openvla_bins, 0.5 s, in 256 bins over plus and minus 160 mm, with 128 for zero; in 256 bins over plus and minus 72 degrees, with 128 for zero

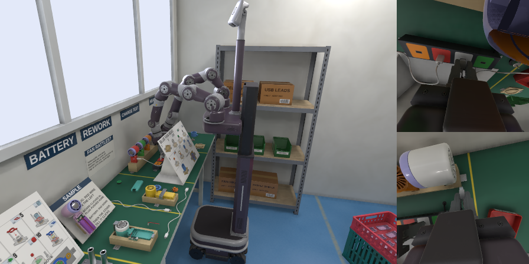R -286 56 1769, -44 81 39, 20 -33 92, 11. L -253 144 1621, 24 93 27, 21 -32 92, 16. Base. Camera 744, 2 -94 -33

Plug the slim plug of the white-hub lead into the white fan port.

128 128 128 128 128 128 1 128 131 129 128 128 128 15 128 128 128
